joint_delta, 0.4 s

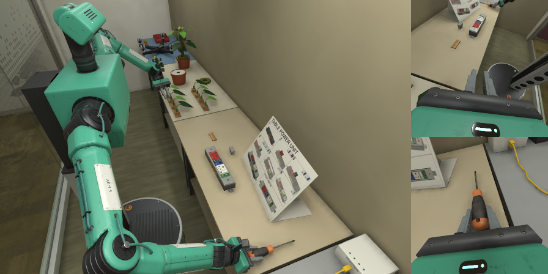R joints 42 71 -88 87 -57 -14 -41, 588 -511 24, 81 14 -57, 17 -99 -1, 32. L joints 63 110 -104 111 157 -54 63, 307 487 208, 29 -77 -57, -93 -36 1, 16. Torso joints 733. Base. Camera 362 -911 942, 10 78 -62, 99 -16 -4

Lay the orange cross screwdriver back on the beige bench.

R500498500499497500502468 B500500500
